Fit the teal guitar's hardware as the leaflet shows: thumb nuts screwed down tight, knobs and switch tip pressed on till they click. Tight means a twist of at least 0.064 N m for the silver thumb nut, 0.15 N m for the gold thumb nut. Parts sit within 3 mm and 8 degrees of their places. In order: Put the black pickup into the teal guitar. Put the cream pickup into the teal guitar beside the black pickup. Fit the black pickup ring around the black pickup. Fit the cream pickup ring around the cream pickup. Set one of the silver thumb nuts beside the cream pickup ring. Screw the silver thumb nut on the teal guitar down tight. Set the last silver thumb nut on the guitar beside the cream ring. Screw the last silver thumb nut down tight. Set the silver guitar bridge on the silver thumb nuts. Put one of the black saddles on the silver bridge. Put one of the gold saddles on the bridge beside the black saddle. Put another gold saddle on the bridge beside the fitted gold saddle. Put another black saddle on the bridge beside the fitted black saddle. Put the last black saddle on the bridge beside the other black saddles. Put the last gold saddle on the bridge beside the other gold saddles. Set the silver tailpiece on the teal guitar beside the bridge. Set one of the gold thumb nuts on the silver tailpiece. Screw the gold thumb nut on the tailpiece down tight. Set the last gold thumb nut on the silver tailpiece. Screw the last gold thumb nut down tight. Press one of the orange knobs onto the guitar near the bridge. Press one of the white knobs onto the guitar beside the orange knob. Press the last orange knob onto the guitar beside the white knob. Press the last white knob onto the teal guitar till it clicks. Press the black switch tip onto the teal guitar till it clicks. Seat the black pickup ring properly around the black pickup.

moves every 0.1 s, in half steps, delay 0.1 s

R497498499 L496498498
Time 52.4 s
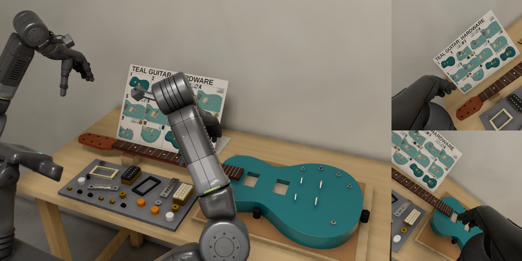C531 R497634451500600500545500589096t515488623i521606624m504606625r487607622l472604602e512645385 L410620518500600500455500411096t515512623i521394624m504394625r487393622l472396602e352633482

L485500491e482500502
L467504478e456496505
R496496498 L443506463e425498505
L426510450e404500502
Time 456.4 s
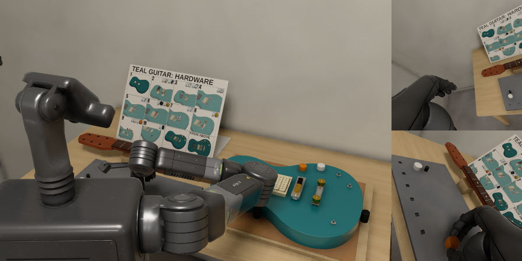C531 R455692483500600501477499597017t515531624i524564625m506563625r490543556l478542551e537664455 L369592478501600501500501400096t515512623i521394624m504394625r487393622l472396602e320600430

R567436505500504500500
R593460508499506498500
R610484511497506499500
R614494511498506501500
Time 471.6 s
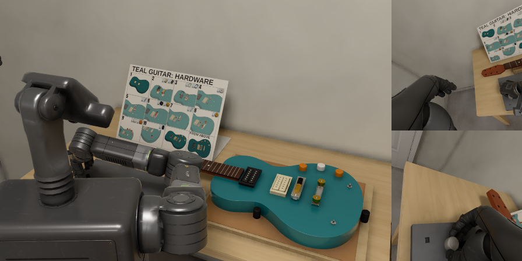C531 R401702511500600501452500588019t515529625i524563625m506563626r490540566l479539559e489665469 L369592478501600501500501400096t515512623i521394624m504394625r487393622l472396602e321600430

Ri499494498m499493497l501500497
Ri499493498m500492497r500500497l501500498
Rt501513496m500492497r500500497l501501498
R501494497l500500498
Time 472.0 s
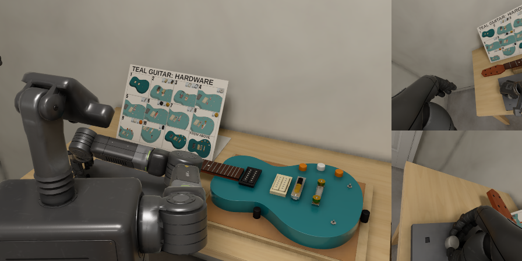C531 R401702511500600501452500588017t515531624i524564625m506563625r490540563l479539556e489665469 L369592478501600501500501400096t515512623i521394624m504394625r487393622l472396602e321600431

R501488497r500500497l500500498
R501482497
R502478499t500513496r500501497l500501498
R502476499
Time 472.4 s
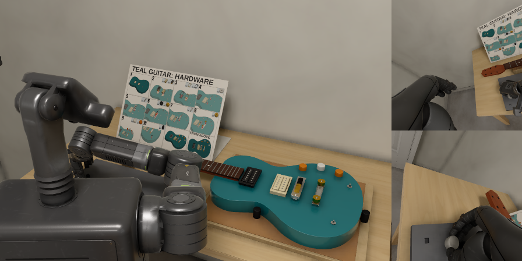C531 R401701511500600501452499588017t515531624i524564625m506563625r490540559l479540554e489664470 L369592478501600501500501400096t515512623i521394624m504394625r487393622l472396602e321600430

R504474498e498480505
R503480496r499501499l500501499
hold
hold
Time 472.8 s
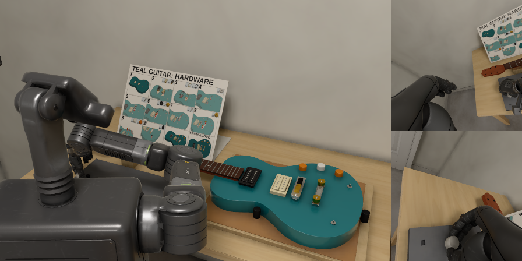C531 R401696511500600501452499588017t515531624i524564625m506563625r490541557l479541552e489661470 L369592478501600501500501400096t515512623i521394624m504394625r487393622l472396602e320600430

Rr500501499l500501499
R502498499
R502486499
R502462499
R510436497
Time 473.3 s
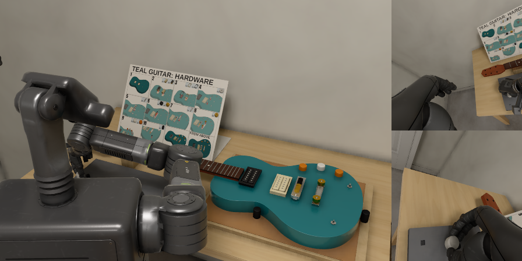C531 R401695511500600500452500588017t515531624i524564625m506563625r490542556l478542551e489661470 L369592478501600501500501400096t515512623i521394624m504394625r487393622l472396602e320600430

R527420496
R554428492500504500500
R583450488500508500500
R605474487498510501500e589496495
